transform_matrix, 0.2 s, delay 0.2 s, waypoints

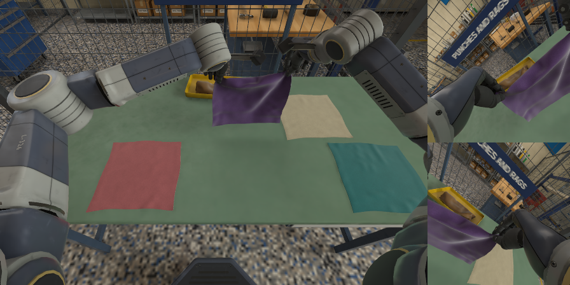R 636 -229 1126, 28 0 -96, 96 4 28, 0, tips 15 41 124, 22 52 126, 4 51 125, -13 47 122, -27 48 109. L 636 -19 1102, 27 0 -96, -96 10 -26, 0, tips 15 -39 125, 21 -50 126, 4 -48 125, -13 -47 122, -28 -49 109. Base. Head 0 52. Camera 110 -1 1450, 61 0 -79, 0 -100 0
right matrix: -0.042 0.958 0.282 0.636 0.999 0.044 0.001 -0.229 -0.011 0.282 -0.959 1.126; gripper: 0.000; thumb: 0.015 0.041 0.124; index: 0.022 0.052 0.126; middle: 0.004 0.051 0.125; ring: -0.013 0.047 0.122; little: -0.027 0.048 0.109
left matrix: -0.091 -0.960 0.266 0.636 -0.995 0.095 0.002 -0.019 -0.027 -0.265 -0.964 1.102; gripper: 0.000; thumb: 0.015 -0.039 0.125; index: 0.021 -0.050 0.126; middle: 0.004 -0.048 0.125; ring: -0.013 -0.047 0.122; little: -0.028 -0.049 0.109
base: 0.000 0.000 0.000
head: -0.001 0.909

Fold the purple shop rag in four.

right matrix: -0.041 0.957 0.287 0.639 0.999 0.042 0.001 -0.229 -0.011 0.287 -0.958 1.130; thumb: 0.019 0.072 0.108; index: 0.019 0.032 0.117; middle: 0.005 0.043 0.121; ring: -0.013 0.048 0.122; little: -0.027 0.049 0.109
left matrix: -0.090 -0.962 0.260 0.639 -0.996 0.093 0.000 -0.020 -0.024 -0.259 -0.966 1.105; thumb: 0.019 -0.071 0.108; index: 0.019 -0.031 0.117; middle: 0.005 -0.042 0.121; ring: -0.013 -0.048 0.122; little: -0.028 -0.050 0.109
